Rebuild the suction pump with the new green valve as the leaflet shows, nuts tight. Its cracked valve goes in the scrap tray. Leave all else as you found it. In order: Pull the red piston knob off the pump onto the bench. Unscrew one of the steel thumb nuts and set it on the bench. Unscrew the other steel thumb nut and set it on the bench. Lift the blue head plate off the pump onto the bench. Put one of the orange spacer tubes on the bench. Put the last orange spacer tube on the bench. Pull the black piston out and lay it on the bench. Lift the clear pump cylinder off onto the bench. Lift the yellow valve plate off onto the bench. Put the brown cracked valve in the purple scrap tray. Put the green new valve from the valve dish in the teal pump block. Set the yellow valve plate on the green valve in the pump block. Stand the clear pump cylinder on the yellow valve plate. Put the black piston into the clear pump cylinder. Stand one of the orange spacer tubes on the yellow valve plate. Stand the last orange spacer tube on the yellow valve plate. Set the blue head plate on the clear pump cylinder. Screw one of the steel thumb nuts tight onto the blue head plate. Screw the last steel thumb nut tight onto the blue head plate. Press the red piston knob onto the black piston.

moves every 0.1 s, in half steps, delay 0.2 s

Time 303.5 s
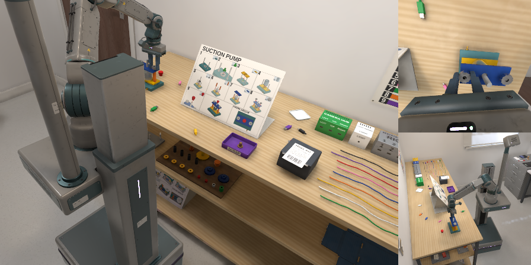C538 R456661580500600499411500545027e406563519

hold
R500500500500498500510
R500500500500500500508
R500500500500500500500
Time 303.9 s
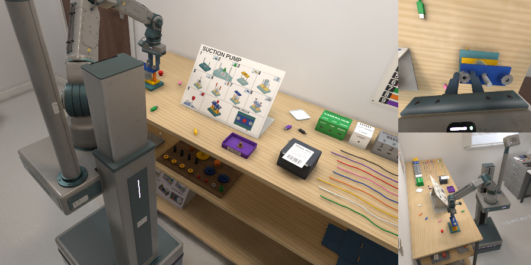C538 R456661580500600499411500545032e406563519

R500502500500468500500
R500502500500420500500
R500502500500390502500
R500500500500382502500
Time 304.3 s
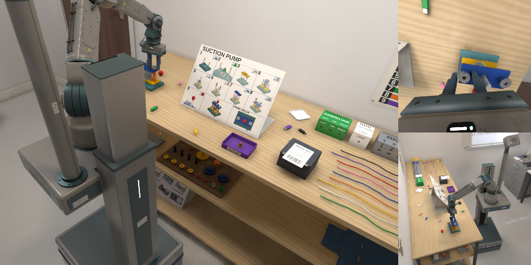C538 R456661580500600499404500529035e407562519

R500500500502382500500
R500500500502382500500
R500498500502382502500
R500498500500384502500
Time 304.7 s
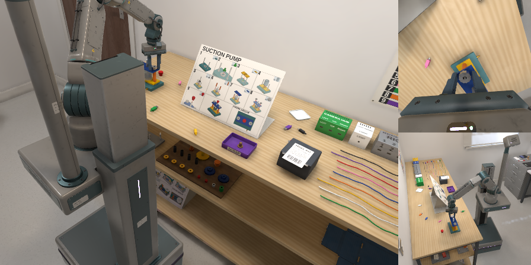C538 R456661580500600499416499445035e414560516

R500500500500384500500
R500500500502382500500e537492485
R500498498502382502500
R502498498502382502500
